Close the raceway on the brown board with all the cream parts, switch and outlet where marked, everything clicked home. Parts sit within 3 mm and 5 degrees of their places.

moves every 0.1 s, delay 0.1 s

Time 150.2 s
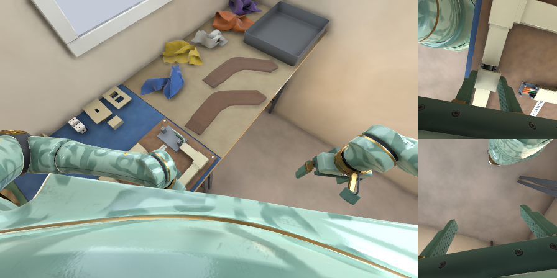C563 R583631282500600500401500514110e635548240 L471644275500600500423500564037e400581282

L491504490
L492507491
L497508497
L500509500
L500510500
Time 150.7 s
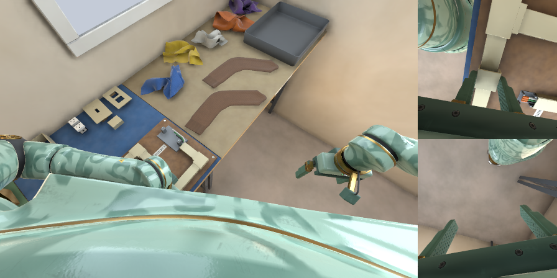C563 R583631282500600500401500514110e635548240 L469647273500600500423500564037e398582280

L500510499
L500510500
L500509500
L500510500
L500511500
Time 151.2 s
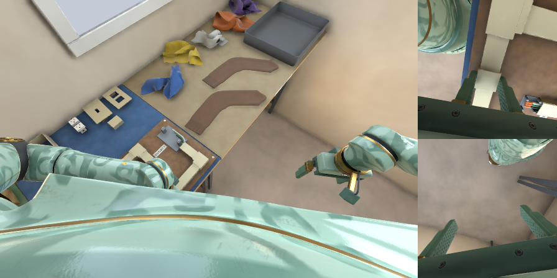C563 R583631283500600500401500514110e635548240 L469651273500600500423500564037e398583279

L500510500
L500504500e500499502
L500499500
L500498500
hold
hold
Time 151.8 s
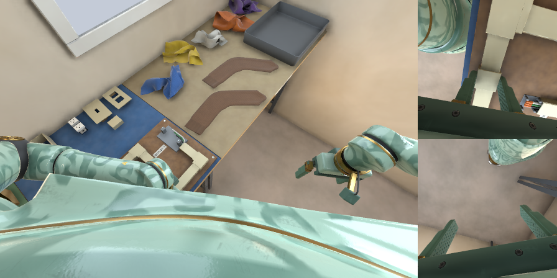C563 R583631282500600500401500514110e635548240 L469651273500600500423500564037e398582279

hold
L499504500
L499509500
L500510499
L499512499
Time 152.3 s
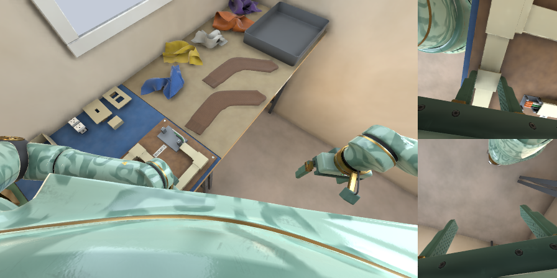C563 R583631282500600500401500514110e635548240 L469651273500600500423500564037e398583279

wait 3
L499513499
L499514499
L499515499
hold
hold
L499507499
L499501499500500500510
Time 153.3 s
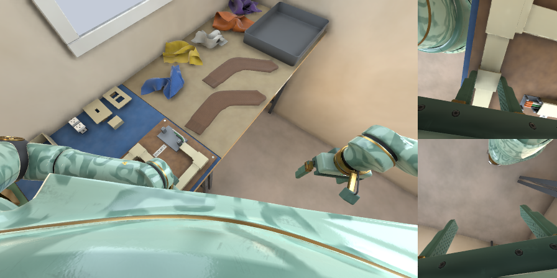C563 R583631283500600500401500514110e635548241 L469651273500600500423500564037e398583279

L499499499500500500509
L500499500
hold
L501498500
L500492500
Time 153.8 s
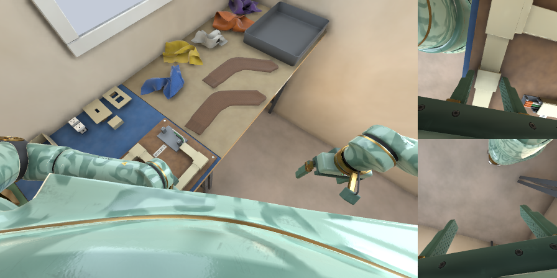C563 R583631282500600500401500514110e635548240 L469651273500600500423500564046e398583279

L500487500
L500490499
L500496499499500500464
hold
L500501500500500500500
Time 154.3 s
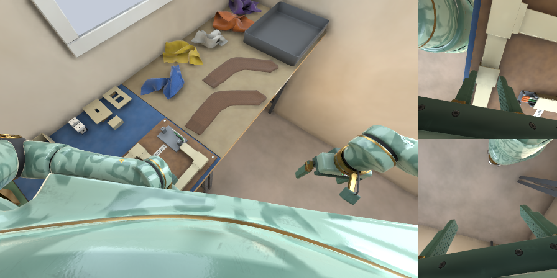C563 R583631282500600500401500514110e635548240 L469647273500600499423500564021e397582280

L500501500
L500501500
hold
hold
hold
L500505499
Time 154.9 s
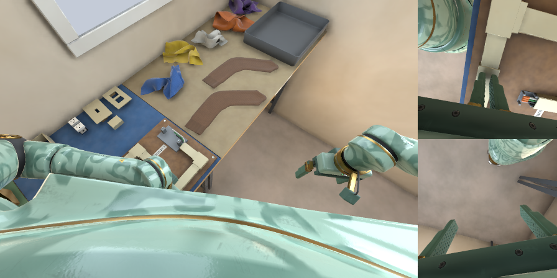C563 R583631282500600500401500514110e635548240 L469647273500600500423500564009e397582280

L500510499
L500509500
L499509500
L499510500
hold
hold
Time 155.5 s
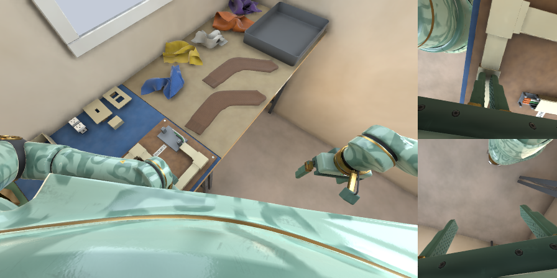C563 R583631283500600500401500514110e635548241 L469649273500600500423500564009e397582280

L499511500
L499512500
L499513500
hold
hold
L499514500
hold
hold
L499515500
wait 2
L499507500
L499500500
L500497500
L500496500
hold
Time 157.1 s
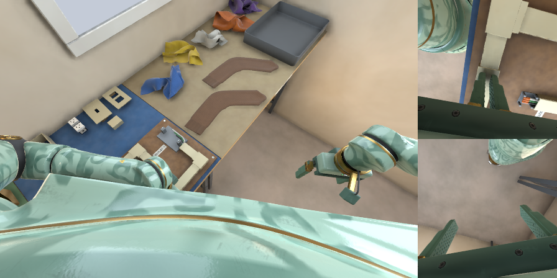C563 R583631282500600500401500514110e635548240 L469648273500600500423500564009e398582279

L500498500
L500499500
hold
L500500499500500500540
L500500499500500500540
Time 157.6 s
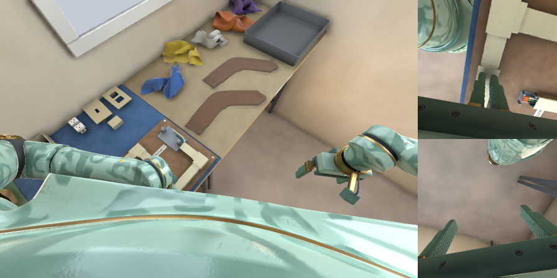C563 R583631282500600500401500514110e635548240 L469647273500600500423500564009e397582280

L500500500500500500532
hold
L500501500
L500504500
L500507499
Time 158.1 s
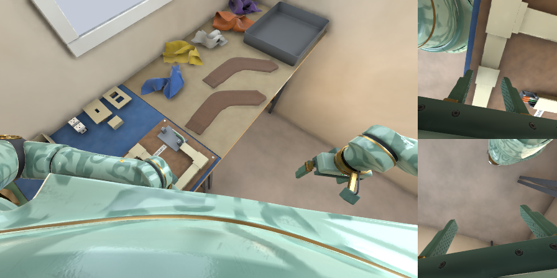C563 R583631282500600500401500514110e635548240 L469648273500600500423500564050e397582280

L499508499
L499507500
hold
L500501500501500500480
hold
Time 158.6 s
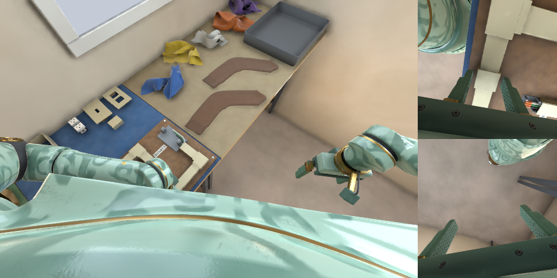C563 R583631282500600500401500514110e635548240 L469651273500600500423500564050e398583279

hold
hold
hold
hold
L500500500
hold
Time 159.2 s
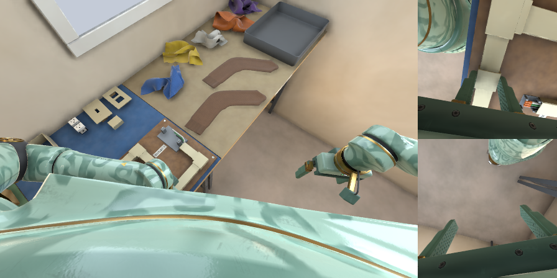C563 R583631282500600500401500514110e635548240 L469651273500600501423499564037e398583278

hold
L500500500500500500490
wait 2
L500495500
L501490501
L502487501
L501488501
L501496501
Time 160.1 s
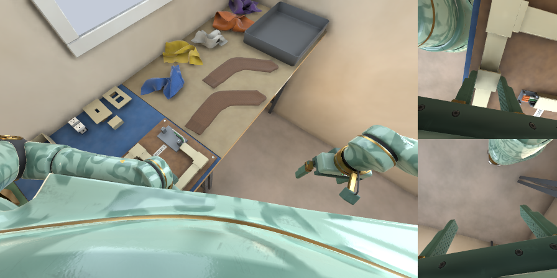C563 R583631282500600500401500514110e635548240 L469647273500600501423499564037e398582279

L500505501
L500509500
L500510499
L500510499
L500510500500500499500
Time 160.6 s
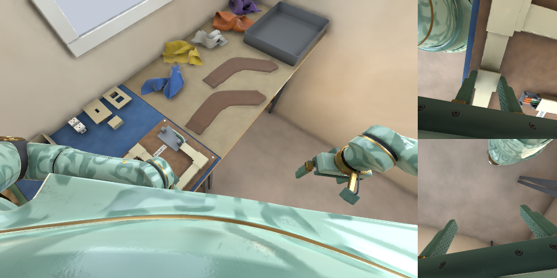C563 R583631282500600500401500514110e635548240 L469650273499600500423499564037e398583279

L500509500
L499512500
hold
hold
L499505500
L500500500
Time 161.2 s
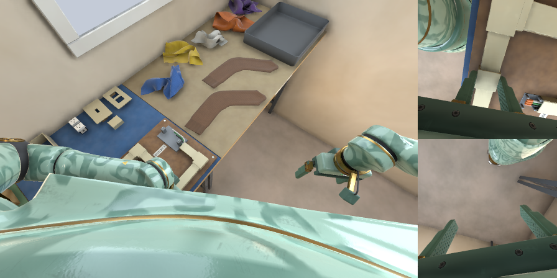C563 R583631283500600500401500514110e635548241 L469651274500600501423500564037e398583279

L500498500
Le500498504
hold
hold
L500499500500500500511
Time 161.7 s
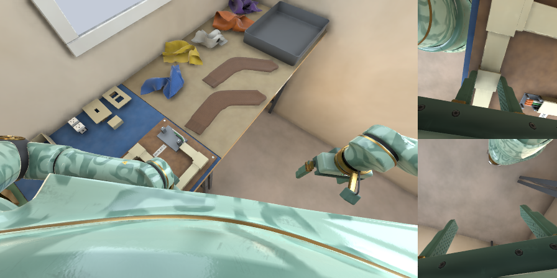C563 R583631282500600500401500514110e635548240 L469650273500600501423500564037e398582279

hold
hold
L500498499
L500492499
L498485502
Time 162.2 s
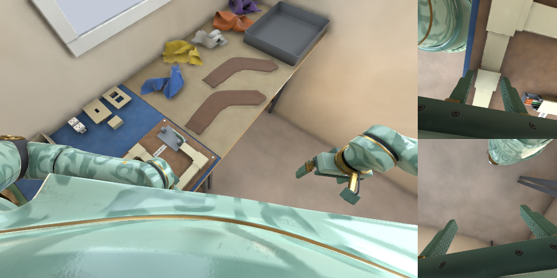C563 R583631282500600500401500514110e635548240 L469650273500600501423500564048e398582280

L492483514
L484485526499500500503
L471490534
L460494537500500500500
L456497540
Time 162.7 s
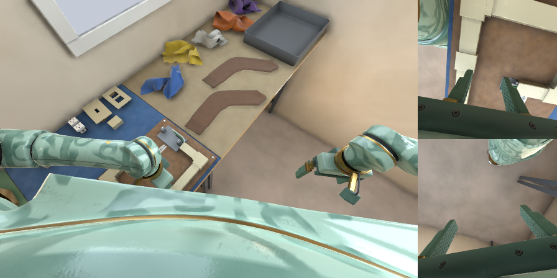C563 R583631282500600500401500514110e635548240 L460642284500600500423500564051e391574282

L458499543
L459500545
L459500546
L459500545
L459500545
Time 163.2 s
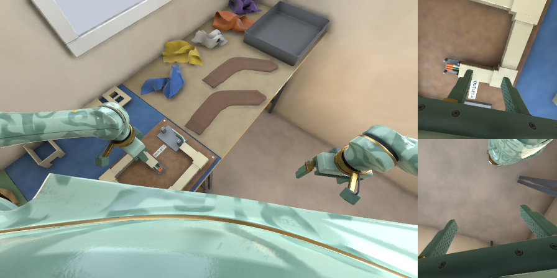C563 R583631282500600500401500514110e635548240 L438642308500600500423500564051e379560278

L459499545
L459499545
L459500545
L460501543
L465502539
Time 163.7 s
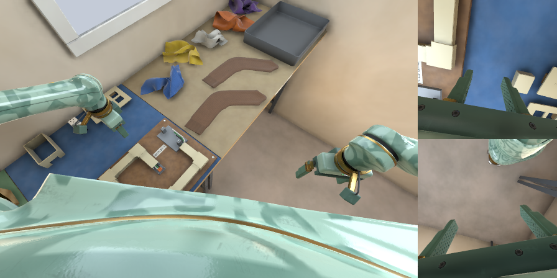C563 R583631282500600500401500514110e635548240 L417642332501600500423501564051e378555279

L470505533
L478508524
L485510516
L493507508
L498503502
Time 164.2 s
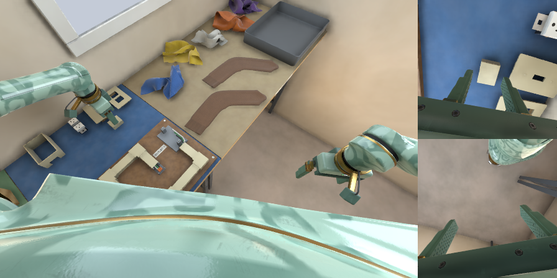C563 R583631282500600500401500514110e635548240 L404646345501600500423501564051e382558284

hold
hold
hold
hold
L500507499
L500514499
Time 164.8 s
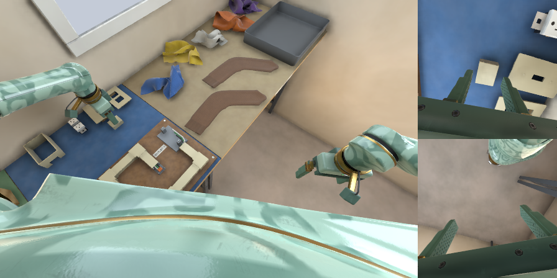C563 R583631282500600500401500514110e635548240 L404646346500600500423500564051e383559284

L500517500
L500514500
L500510499
L500505499500500501480
hold
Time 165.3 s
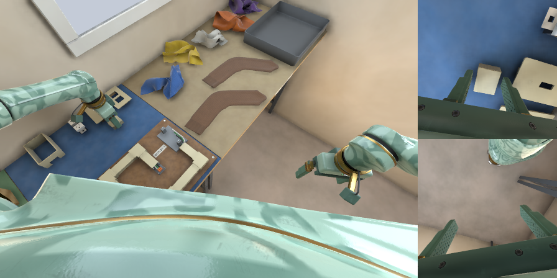C563 R583631282500600500401500514110e635548240 L404653345500600500423500564051e385562285

hold
hold
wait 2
L500495500500500500490
L502490499500498500500
L510483491500490500500
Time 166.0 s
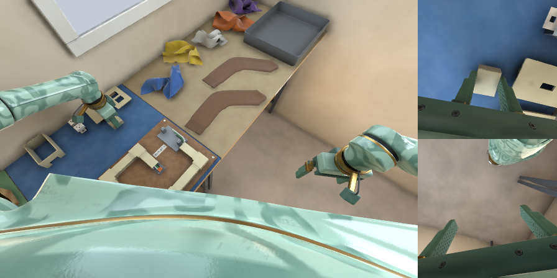C563 R583631282500600500401500514110e635548240 L404653345500600500423500564037e386562285

L520479480500481500500
L531478469500472499500
L538480462500466499500e487486490
L541483459499463499500
L543486459499461499500
